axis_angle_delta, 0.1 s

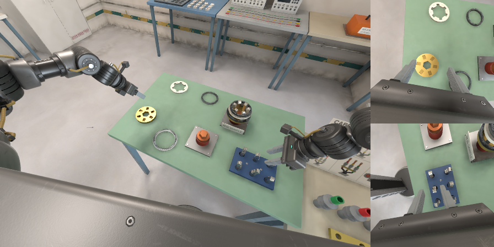R 404 -265 209, 10 38 -92, 96 -28 -1, 40. L 639 368 210, 44 -22 -87, -44 -90 1, 78. Base. Camera 121 13 754, 56 11 -82, 19 -98 0

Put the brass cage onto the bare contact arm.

right position: -0.3 -0.2 -5.5; rotation: -0.82 -0.15 0.55 1.8
left position: 0.9 0.2 -5.5; rotation: 0.59 0.46 0.67 1.5
